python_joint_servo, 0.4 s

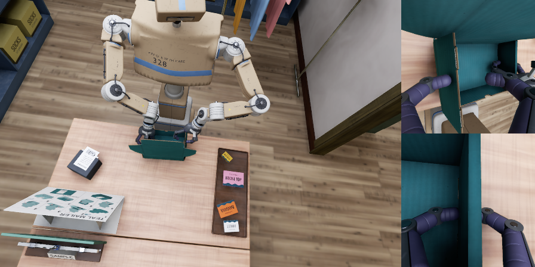R joints 69 -2 -122 83 -64 -50 -95, 396 -118 6, 53 -13 -84, 5 -98 18, 5, tips 0 -19 128, 0 3 130. L joints 71 36 -89 116 -54 -29 -107, 383 100 147, 31 -43 -85, 4 -89 46, 45, tips 0 31 130, 0 -31 130. Torso joints 639. Base. Camera 878 110 1303, -43 7 -90, -11 99 13
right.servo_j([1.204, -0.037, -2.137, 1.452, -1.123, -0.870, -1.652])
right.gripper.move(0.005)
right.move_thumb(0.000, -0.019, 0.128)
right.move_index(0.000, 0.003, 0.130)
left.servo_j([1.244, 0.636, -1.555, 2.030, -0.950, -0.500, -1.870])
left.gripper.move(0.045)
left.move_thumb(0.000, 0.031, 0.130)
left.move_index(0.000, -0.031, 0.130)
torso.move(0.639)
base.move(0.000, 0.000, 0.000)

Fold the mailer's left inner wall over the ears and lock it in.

right.servo_j([1.179, -0.072, -2.147, 1.400, -1.149, -0.881, -1.646])
right.gripper.move(0.000)
right.move_thumb(0.000, -0.017, 0.128)
right.move_index(0.000, -0.005, 0.125)
left.servo_j([1.210, 0.657, -1.557, 2.044, -0.877, -0.535, -1.910])
left.gripper.move(0.043)
left.move_index(0.000, -0.029, 0.130)
torso.move(0.638)
